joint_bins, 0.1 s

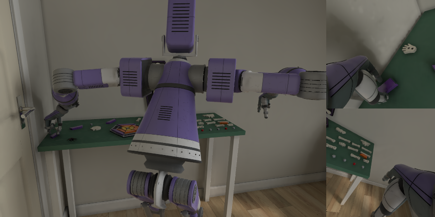R joints 115 113 -89 129 85 -50 8, 360 -406 161, 0 0 -100, 98 17 0, 72, tips 15 -12 123, 15 106 124, 6 44 74, -10 40 66. L joints 119 128 -117 96 44 -65 85, 69 712 24, -17 -3 -98, 17 -98 0, 17, tips 15 -24 125, 16 -69 125, 7 -43 74, -10 -40 66. Torso joints 402. Base. Camera -866 -209 469, 93 27 -25, 28 -96 1

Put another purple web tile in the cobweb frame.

128 128 128 128 128 128 128 190 128 128 128 128 128 128 128 128 128 128 128 128 128 127 126 127 128 129 129 29 128 125 128 127 130 128 128 128 128 128 128 128 128 128 128 128
